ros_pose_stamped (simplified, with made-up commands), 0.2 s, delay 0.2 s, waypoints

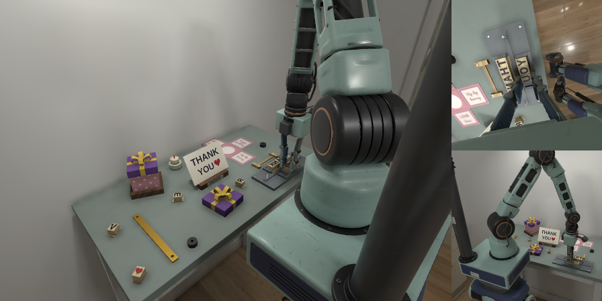R 301 -261 867, 2 1 -100, -100 0 -2, 23. Base. Camera -98 383 1358, 63 -58 -51, -69 -73 -3
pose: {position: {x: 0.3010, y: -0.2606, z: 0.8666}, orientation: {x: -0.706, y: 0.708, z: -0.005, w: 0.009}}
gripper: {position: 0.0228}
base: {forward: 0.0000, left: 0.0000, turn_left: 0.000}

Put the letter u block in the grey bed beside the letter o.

pose: {position: {x: 0.3011, y: -0.2606, z: 0.8645}, orientation: {x: -0.706, y: 0.708, z: 0.005, w: -0.001}}
gripper: {position: 0.0000}
base: {forward: -0.0001, left: -0.0001, turn_left: 0.000}
